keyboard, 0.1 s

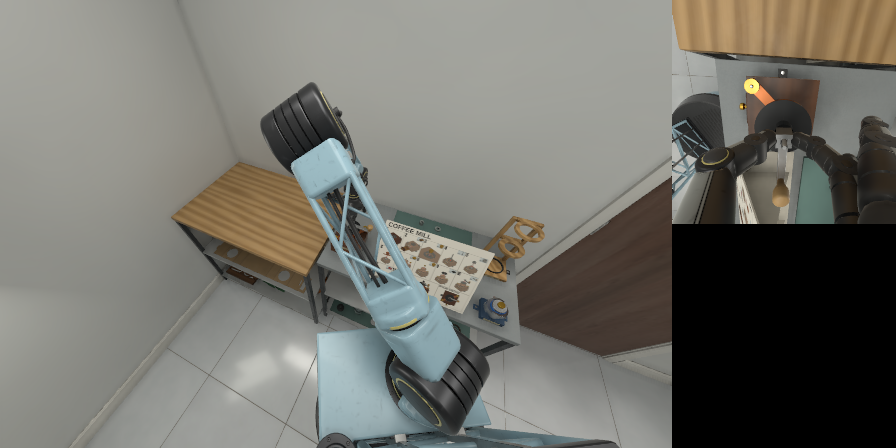R 74 798 682, 2 100 4, 40 -5 91, 17, tips 0 -21 175, 30 107 171, 0 19 177, -30 94 176. Base. Camera 985, 0 77 64, 100 0 0

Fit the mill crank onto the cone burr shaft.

> x14 thumb 0 -5 2 middle 0 8 3
